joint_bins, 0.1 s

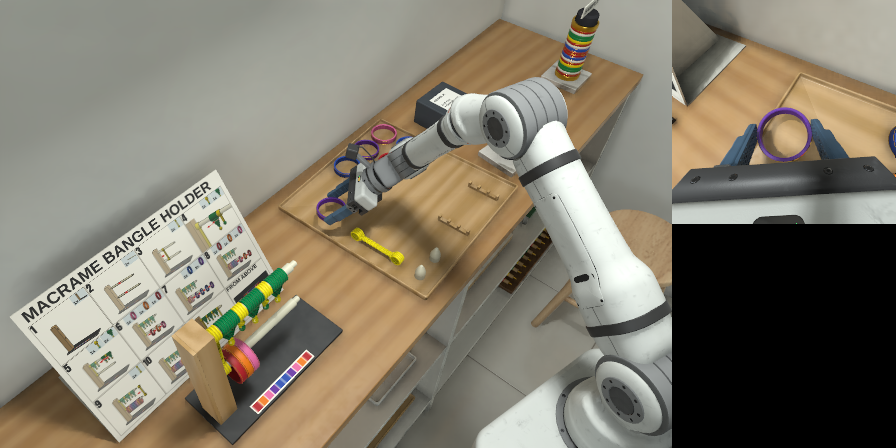R joints 5 54 91 -100 -38 -124, 744 72 59, 43 57 -70, 78 -62 -3, 68. Torso joints 518. Base. Camera 15 547 1015, 54 -36 -76, -56 -83 0

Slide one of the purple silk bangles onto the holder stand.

128 125 133 133 123 135 134 128 128 128 128
